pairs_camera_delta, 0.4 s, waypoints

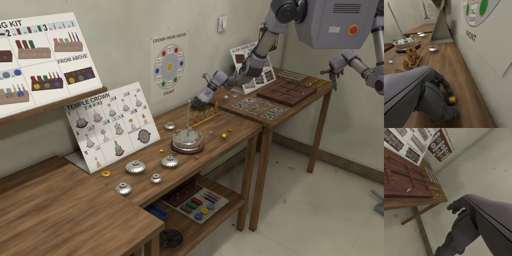R 831 -263 2154, 30 75 59, 14 -65 75, 96, tips 15 -12 123, 26 105 124, 5 106 125, -16 106 122, -40 102 103. L 19 -132 2193, -44 64 64, 43 -47 77, 17, tips 15 -24 124, 22 -69 125, 5 -43 74, -11 -40 66, -27 -38 59. Base. Camera 888, 5 -89 -45

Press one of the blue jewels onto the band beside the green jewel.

R: position x=+0 y=+0 z=+0 thumb thumb_x=+0 thumb_y=+0 thumb_z=+0 | L: position x=+0 y=+2 z=+0 grip=-8 thumb thumb_x=+0 thumb_y=-6 thumb_z=+0 index index_x=+0 index_y=+5 index_z=+0 middle middle_x=+0 middle_y=+0 middle_z=+0 ring ring_x=+0 ring_y=+0 ring_z=-1 little little_x=+0 little_y=+0 little_z=+0 | base forward=+0 left=+0 turn_left=+0.0
